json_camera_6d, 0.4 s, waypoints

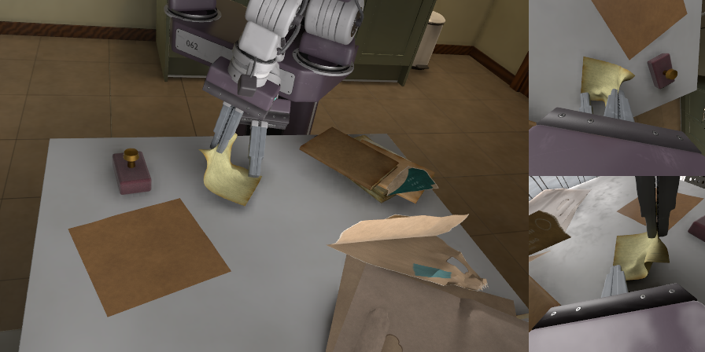R -19 -11 903, -10 98 -19, -99 -12 -11, 0. L -79 -59 832, -36 70 62, -89 -46 1, 2. Camera 559, 16 -78 -61
{"right": {"position": [-0.019, -0.011, 0.903], "rotation": [0.126, -0.177, -0.976, -0.987, -0.117, -0.106], "gripper": 0.000}, "left": {"position": [-0.079, -0.059, 0.832], "rotation": [-0.289, 0.547, -0.786, -0.889, -0.458, 0.007], "gripper": 0.002}}

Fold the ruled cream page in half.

{"right": {"position": [-0.020, -0.008, 0.905], "rotation": [0.125, -0.168, -0.978, -0.987, -0.117, -0.106], "gripper": 0.000}, "left": {"position": [-0.065, -0.048, 0.834], "rotation": [-0.288, 0.550, -0.784, -0.751, -0.638, -0.172], "gripper": 0.000}}
